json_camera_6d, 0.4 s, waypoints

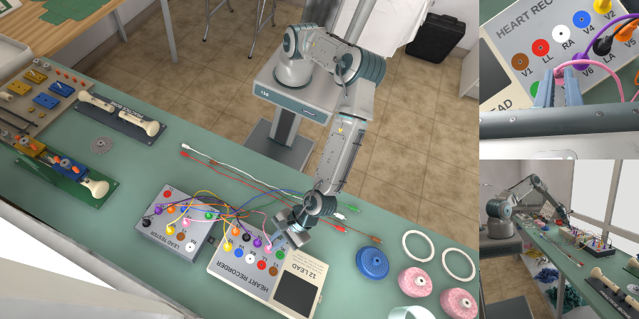R 102 265 848, -49 67 56, -54 -74 40, 12. Base. Camera 958, 5 -51 -86
{"arm": {"position": [0.102, 0.265, 0.848], "rotation": [-0.678, 0.104, -0.728, -0.544, -0.737, 0.402], "gripper": 0.012}, "base": [0.000, 0.000, 0.000]}

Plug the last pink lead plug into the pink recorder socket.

{"arm": {"position": [0.101, 0.269, 0.855], "rotation": [-0.679, 0.106, -0.726, -0.544, -0.738, 0.401], "gripper": 0.000}, "base": [0.000, 0.000, 0.000]}
